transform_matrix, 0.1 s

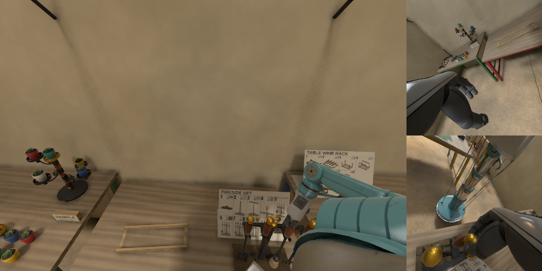R 128 -563 1075, -1 -19 -98, 10 98 -19, 20, tips 15 29 124, 21 64 125, 4 63 125. L 95 419 983, 0 0 -100, -100 0 0, 49, tips 15 -15 124, 21 -79 126, 4 -79 125. Base. Head -41 33. Camera 80 -58 1705, 64 -55 -54, -65 -76 0
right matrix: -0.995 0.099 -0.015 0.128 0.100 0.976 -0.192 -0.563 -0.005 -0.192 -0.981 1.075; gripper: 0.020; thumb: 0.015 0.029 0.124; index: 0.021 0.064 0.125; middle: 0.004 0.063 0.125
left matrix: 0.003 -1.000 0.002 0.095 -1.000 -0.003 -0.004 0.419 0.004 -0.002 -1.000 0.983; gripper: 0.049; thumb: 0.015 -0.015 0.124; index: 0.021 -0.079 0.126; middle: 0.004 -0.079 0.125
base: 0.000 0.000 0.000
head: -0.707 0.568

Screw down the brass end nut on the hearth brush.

right matrix: -0.846 0.524 -0.099 0.129 0.533 0.830 -0.165 -0.562 -0.004 -0.193 -0.981 1.075; gripper: 0.005; thumb: 0.016 0.041 0.121; index: 0.021 0.058 0.123; middle: 0.004 0.059 0.124
left matrix: 0.003 -1.000 0.001 0.095 -1.000 -0.003 -0.004 0.420 0.004 -0.001 -1.000 0.983; thumb: 0.015 -0.014 0.124
head: -0.706 0.568
